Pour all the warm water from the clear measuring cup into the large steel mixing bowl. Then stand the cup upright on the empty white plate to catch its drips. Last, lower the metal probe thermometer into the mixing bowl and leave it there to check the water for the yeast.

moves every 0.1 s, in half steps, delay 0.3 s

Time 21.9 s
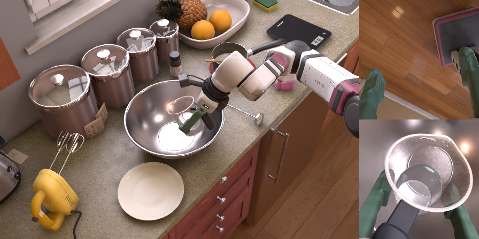C550 R493705420450586503531515594066e567683452 L569698256500600500482500598100e617620229

R490506498481518481500
R493504499481518481500
R493502499482518482500
R495500498481516485500
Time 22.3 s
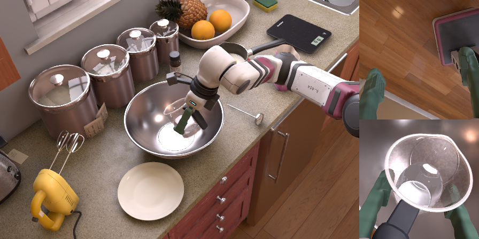C550 R491707419465593497546521586066e558687447 L569698256500600500482500598100e617620229

R495498498481514485500
R496498497482516487500
R497498495482516487500
R498496492480514488500
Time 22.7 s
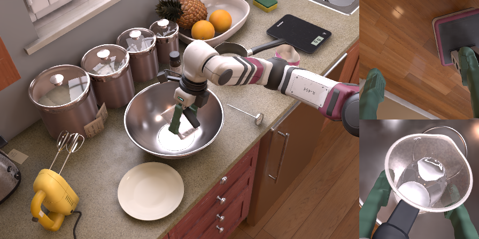C550 R489708419477596486560525576066e553687443 L569698256500600500482500598100e617620229

R500496491480514488500
R500496491481514490500
R500494491481514490500
R498494492481514490500
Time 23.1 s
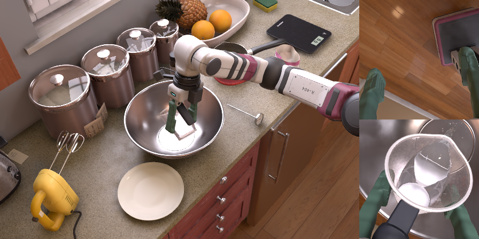C550 R489708418485595474571529564066e551685442 L569698256500600500482500598100e617620229

R498494492479514490500
R498494492479514490500
R498492492479514490500
R495490491477516491500
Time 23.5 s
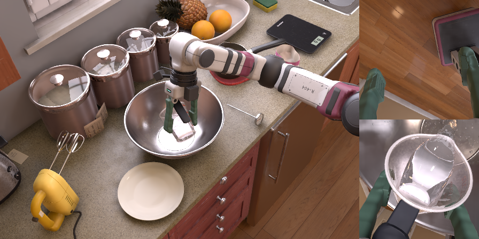C550 R488707416490592461580531551066e550684442 L569698256500600500482500598100e617620229

R494490492475516491500
R494490497473516491500
R492490497472518494500
R492490497472518494500
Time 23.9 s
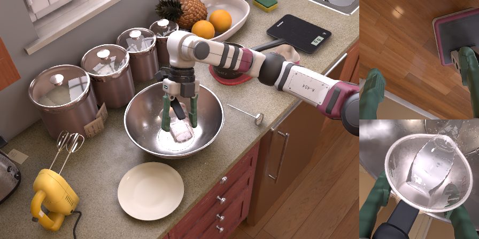C550 R487706414491584447588532536066e550682443 L569698256500600500482500598100e617620229

R492490497472518494500
R493492499475516495500
R495494498478514496500
R495496498481512499500
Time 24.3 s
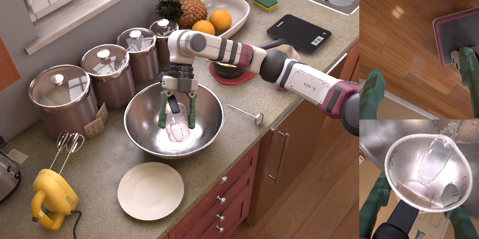C550 R486704413488572432593532517066e552681445 L569698256500600500482500598100e617620229

R496496500488508499500
R498496501494504501500
hold
hold
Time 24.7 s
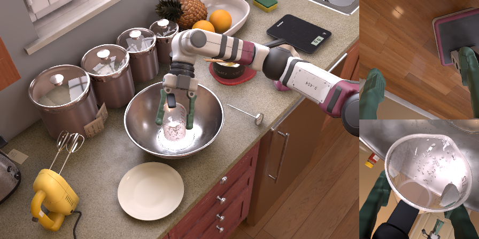C550 R484703413481560422595531501066e555681447 L569698256500600500482500598100e617620229

hold
hold
hold
hold
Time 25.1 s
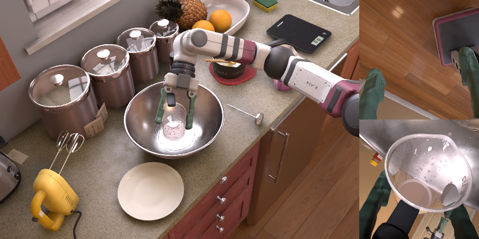C550 R484702413480557421595531498066e556681447 L569698256500600500482500598100e617620229

hold
hold
hold
hold
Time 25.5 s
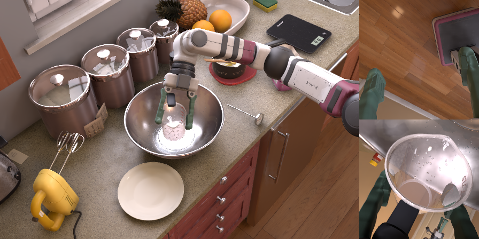C550 R484702413480557421595531499066e556681447 L569698256500600500482500598100e617620229

hold
hold
hold
hold
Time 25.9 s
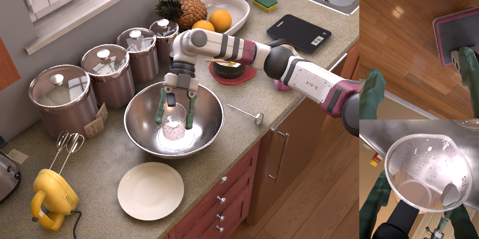C550 R484702413480557421595531499066e556681447 L569698256500600500482500598100e617620229

hold
hold
hold
hold
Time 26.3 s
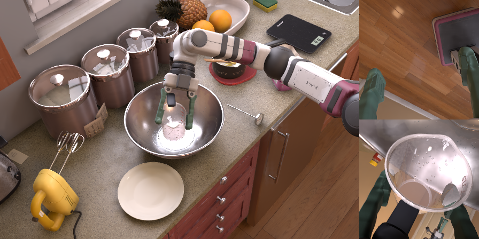C550 R484702413480557421595531499066e556681447 L569698256500600500482500598100e617620229

hold
hold
hold
hold
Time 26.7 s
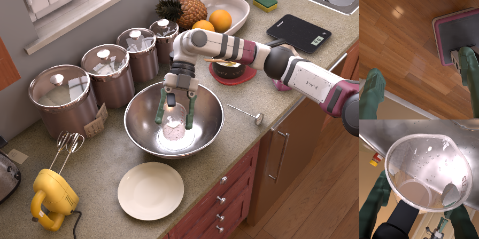C550 R484702413480557421595531499066e556681447 L569698256500600500482500598100e617620229

hold
hold
hold
hold
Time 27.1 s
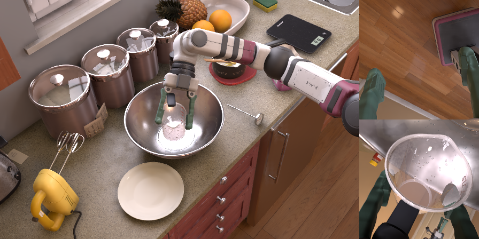C550 R484702413480557421595531499066e556681447 L569698256500600500482500598100e617620229

hold
hold
hold
hold
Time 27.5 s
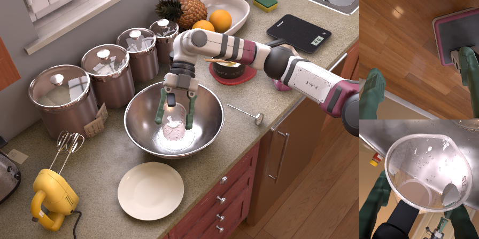C550 R484702413480557421595531499066e556681447 L569698256500600500482500598100e617620229

R503502501504496500500
R504502500512492501500
R506502499516490501500
R507504501522488502500
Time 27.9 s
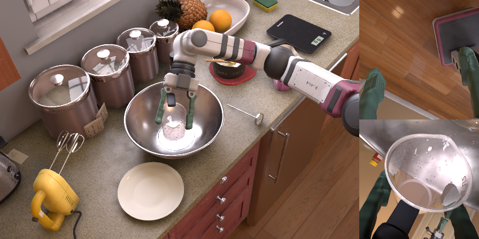C550 R484702413480557421595531499066e556681447 L569698256500600500482500598100e617620229

R507508501525484505500
R507508501528482506500
R503504501529484508500
R495496498531486511500
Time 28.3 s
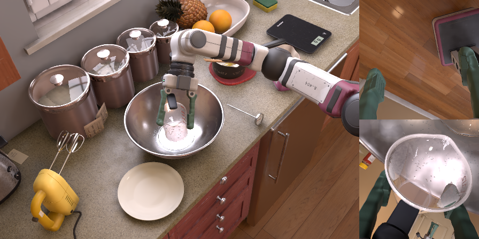C550 R485703413485566427594532509066e554681446 L569698256500600500482500598100e617620229

R481488494530488514500
R466478491528492519500
R451468483525498523500
R440460480525502526500
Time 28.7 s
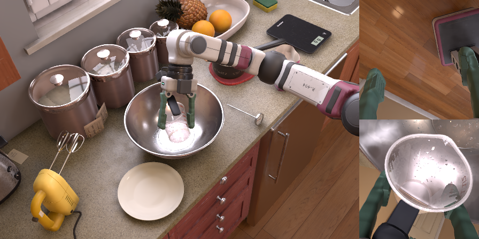C550 R485704413489580442590533528066e550682443 L569698256500600500482500598100e617620229

R432460474525506526500
R431466471525508527500
R433478467527508526500
R439488464528508524500
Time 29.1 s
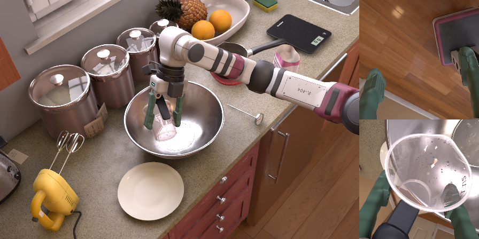C550 R475697410476588458583541539066e541682434 L569698256500600500482500598100e617620229

R448498461530508518500
R459508460532508515500
R470516459533510512500
R480520461534510509500
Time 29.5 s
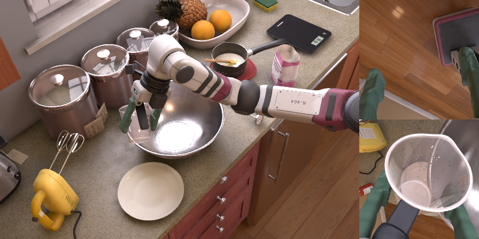C550 R460692403458588478577547543066e530685417 L569698256500600500482500598100e617620229

R491522462537510506500
R499524464537510501500
R508526467536512499500
R516524469536512499500
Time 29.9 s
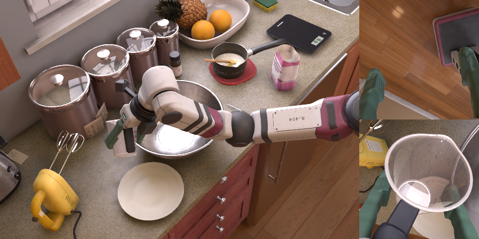C550 R453695394449586503576543550066e525690396 L569698256500600500482500598100e617620229

R522524473536510499500
R526526475536510499500
R528526481538512499500
R531528486537512497500
